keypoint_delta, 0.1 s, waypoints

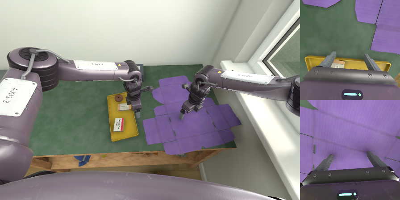R 223 652 374, 0 100 0, 83 0 56, 110. L -79 643 393, 0 100 0, 26 0 -97, 90. Base. Head 6 54. Camera 671, 0 82 58, 100 0 0

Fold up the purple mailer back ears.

R501510500498498500498500499 L499509498500501501500501501 B500500500 E497501
